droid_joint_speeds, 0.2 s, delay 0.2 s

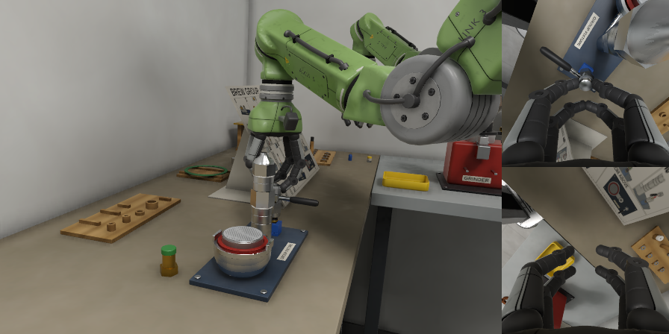R joints 35 -18 73 63 108 162 98, 404 -424 170, 0 0 -100, 90 -43 0, 31, tips 18 -23 146, 18 24 147, -18 24 147, -18 -24 147. L joints -20 -38 62 88 121 147 10, 361 96 99, 0 0 -100, 65 76 0, 14, tips 19 15 145, 18 -15 146, -18 -4 141, -18 6 142. Torso joints 803. Base. Camera -9 682 287, 57 -79 -22, -81 -59 3

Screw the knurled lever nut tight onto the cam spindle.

[0.00, 0.00, 0.00, 0.00, 0.00, 0.00, 0.00, 0.75, 0.000, 0.000, 0.000, 0.000, 0.000, 0.000, 0.000, 0.000, 0.000, 0.000, 0.000, 0.000, -0.06, -0.27, 0.28, -0.13, 0.17, -0.23, -1.50, 1.00, 0.001, 0.012, 0.010, 0.000, -0.008, 0.008, 0.000, -0.005, 0.004, 0.000, 0.008, 0.009, 0.000, 0.000, 0.000, 0.00]
